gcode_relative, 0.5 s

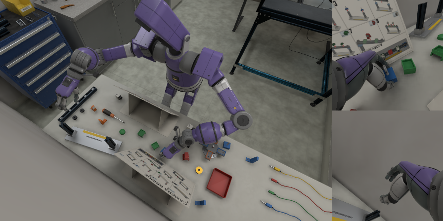R 576 -299 399, 33 -15 -93, 94 12 31, 53, tips 15 13 124, 24 81 125, 6 81 125, -10 40 66. L 449 157 31, -7 -30 -95, -97 23 0, 35, tips 15 -23 124, 24 -73 125, 6 -73 125, -10 -40 59. Base. Camera 726 316 1063, -45 -25 -85, -50 87 1

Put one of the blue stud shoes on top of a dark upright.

T2 G91 G1 X0.0 Y0.0 Z27.2 A0.0 B0.0 C0.0 S20.3
T2 M100 (thumb) -0.7 2.4 0.6
T2 M100 (index) 0.1 -1.0 0.1
T2 M100 (middle) 0.1 -1.0 0.1
T2 M100 (ring) 0.0 -1.7 -2.0
